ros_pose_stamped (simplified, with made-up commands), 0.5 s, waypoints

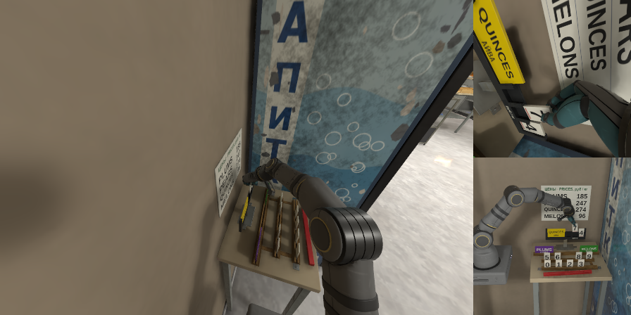R 575 277 173, 50 0 -87, -7 100 -4, 2, tips 13 32 105, 18 47 105, 3 46 106. Base. Camera 24 184 709, 79 23 -57, 28 -96 0
pose: {position: {x: 0.5746, y: 0.2775, z: 0.1733}, orientation: {x: -0.041, y: 0.966, z: -0.012, w: 0.256}}
gripper: {position: 0.0018}
thumb: {thumb_x: 0.0127, thumb_y: 0.0317, thumb_z: 0.1048}
index: {index_x: 0.0177, index_y: 0.0466, index_z: 0.1052}
middle: {middle_x: 0.0034, middle_y: 0.0457, middle_z: 0.1057}
base: {forward: 0.0000, left: 0.0000, turn_left: 0.000}

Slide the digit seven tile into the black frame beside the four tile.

pose: {position: {x: 0.5786, y: 0.2774, z: 0.1689}, orientation: {x: -0.041, y: 0.975, z: -0.008, w: 0.220}}
gripper: {position: 0.0000}
thumb: {thumb_x: 0.0128, thumb_y: 0.0362, thumb_z: 0.1034}
index: {index_x: 0.0176, index_y: 0.0442, index_z: 0.1043}
middle: {middle_x: 0.0036, middle_y: 0.0436, middle_z: 0.1048}
